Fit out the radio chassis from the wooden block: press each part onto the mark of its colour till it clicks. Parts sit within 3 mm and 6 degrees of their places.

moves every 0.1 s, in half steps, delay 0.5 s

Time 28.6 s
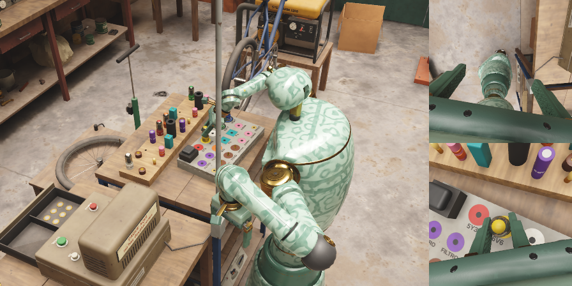C539 R489826660445583495492500600028e580775704 L516767470500600500428500569110e571746438

hold
hold
R502494499499498498510
hold
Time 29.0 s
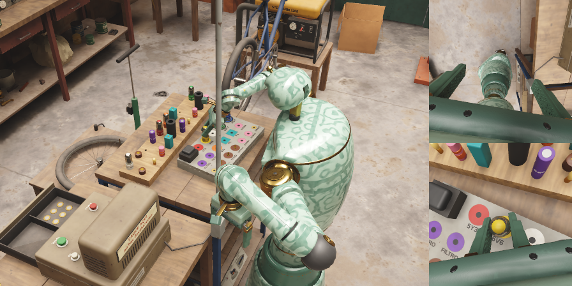C539 R489826660445583495492500600028e580775704 L516767470500600500428500569110e571746438

R502494499502500499500
R503500500
R503490500
R503470500
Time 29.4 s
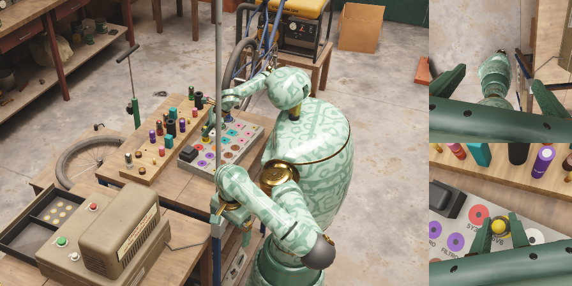C539 R489826660445584495492500600028e579775704 L516767470500600500428500569110e571746438

R498444501
R492424506500502500500
R472428522498508501500
R444458546499516498500
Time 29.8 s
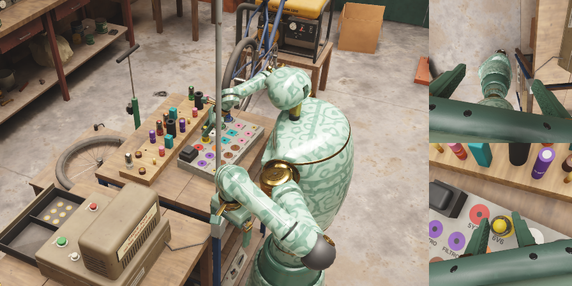C539 R490825660446584495491500600038e579774704 L516767470500600500428500569110e571746438

R424490562499520498500
R419508568500522500500
R422520566501522502500
R428530561501520502500
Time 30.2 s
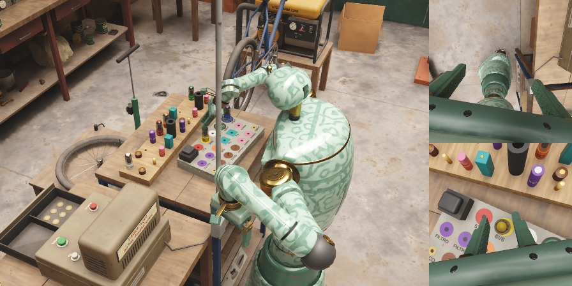C539 R488812661445584496493500600038e579771704 L516767470500600500428500569110e571746438

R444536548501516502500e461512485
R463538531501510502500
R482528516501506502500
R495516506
